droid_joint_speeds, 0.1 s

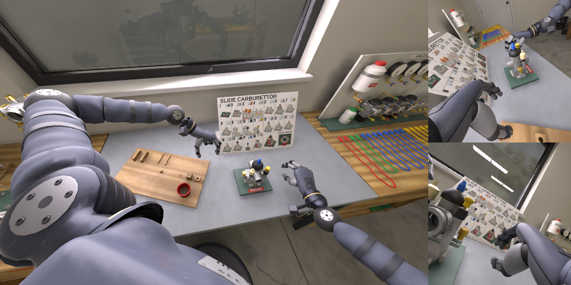R joints 46 43 -84 99 -61 -24 129, 566 -48 73, 50 51 -70, 63 34 70, 23, tips 15 28 124, 24 66 125, 6 66 126, -10 40 66, -21 39 60. L joints 95 78 -118 111 114 -36 -22, 435 276 122, -19 -22 -96, -75 66 0, 66, tips 15 -6 124, 24 -87 126, 6 -87 125, -10 -40 66, -21 -39 60. Torso joints 722. Base. Head 32 48. Camera 117 43 632, 56 36 -74, 54 -84 0

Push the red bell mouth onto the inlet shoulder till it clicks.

[0.00, 0.00, 0.00, 0.00, 0.01, 0.00, -0.01, 0.76, 0.000, 0.000, 0.000, 0.000, 0.000, 0.000, 0.000, 0.000, 0.000, 0.000, 0.000, 0.000, 0.000, 0.000, 0.000, -0.22, -0.01, 0.11, -0.18, 0.53, -0.49, -0.99, 0.31, 0.000, 0.000, 0.000, 0.000, 0.000, 0.000, 0.000, 0.000, 0.000, 0.000, 0.000, 0.000, 0.000, 0.000, 0.000, 0.000, 0.000, 0.000, 0.00, 0.00, 0.00]
